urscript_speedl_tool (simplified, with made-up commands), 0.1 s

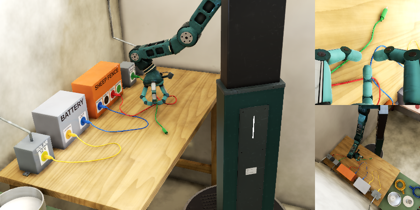R -72 925 1662, 2 78 -63, -85 -32 -41, 25, tips 0 -21 136, 18 10 137, -18 11 136. Base. Camera 983, -3 49 87, 100 6 0

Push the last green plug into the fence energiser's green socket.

speedl(in_tool([0.118, 0.056, 0.113, 0.45, 0.21, -0.48]), a=5)
rq_move(211)
set_thumb([0.000, 0.000, 0.000])
set_index([0.000, 0.000, 0.000])
set_middle([0.000, 0.000, 0.000])
set_base([0.000, 0.000, 0.00])
